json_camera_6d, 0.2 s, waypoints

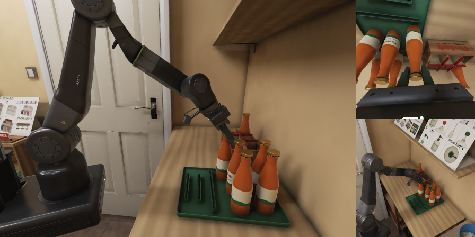R 186 68 585, 58 77 28, -7 -29 95, 30. Base. Camera 414, -1 -96 -29
{"arm": {"position": [0.186, 0.068, 0.585], "rotation": [-0.812, 0.573, 0.115, -0.072, -0.293, 0.953], "gripper": 0.030}, "base": [0.000, 0.000, 0.000]}

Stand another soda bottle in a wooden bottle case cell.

{"arm": {"position": [0.186, 0.062, 0.583], "rotation": [-0.812, 0.572, 0.116, -0.071, -0.295, 0.953], "gripper": 0.000}, "base": [0.000, 0.000, 0.000]}
